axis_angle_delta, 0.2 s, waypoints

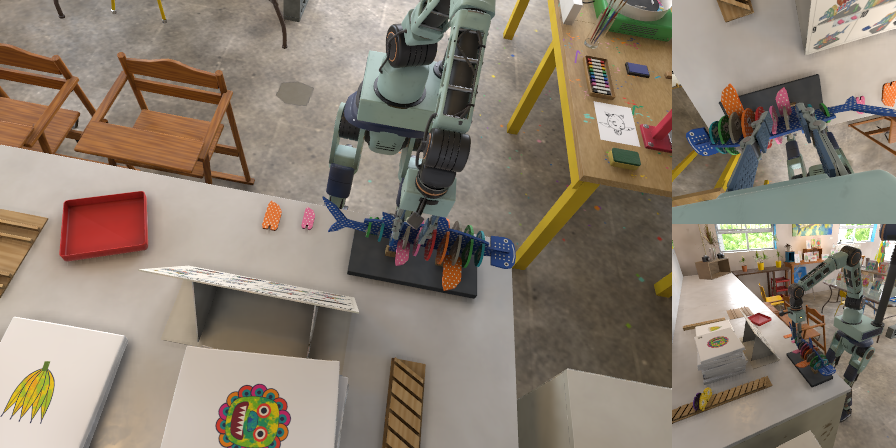R 527 57 218, -3 -1 -100, -1 -100 1, 44. Base. Camera 1120 -94 1100, -55 -1 -83, -15 98 9

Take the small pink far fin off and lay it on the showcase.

position: 0.5 0.5 -2.2; rotation: 0.57 -0.82 -0.05 0.5
base: 0.0 0.1 0.0
